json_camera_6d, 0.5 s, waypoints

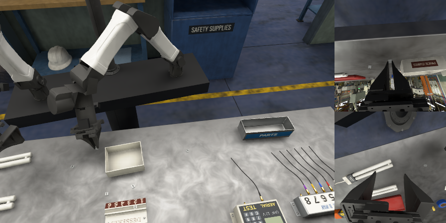R -473 78 615, 1 65 76, 98 16 -15, 75. L -248 118 712, 12 97 19, 98 -15 12, 8. Camera 645, 0 -64 -77
{"right": {"position": [-0.473, 0.078, 0.615], "rotation": [0.219, -0.741, 0.634, 0.976, 0.158, -0.152], "gripper": 0.075}, "left": {"position": [-0.248, 0.118, 0.712], "rotation": [-0.141, -0.175, 0.974, 0.982, -0.147, 0.116], "gripper": 0.008}}

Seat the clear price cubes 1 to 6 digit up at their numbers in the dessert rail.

{"right": {"position": [-0.473, 0.077, 0.616], "rotation": [0.218, -0.741, 0.635, 0.976, 0.157, -0.152], "gripper": 0.075}, "left": {"position": [-0.212, 0.114, 0.643], "rotation": [-0.138, -0.174, 0.975, 0.984, -0.134, 0.115], "gripper": 0.000}}
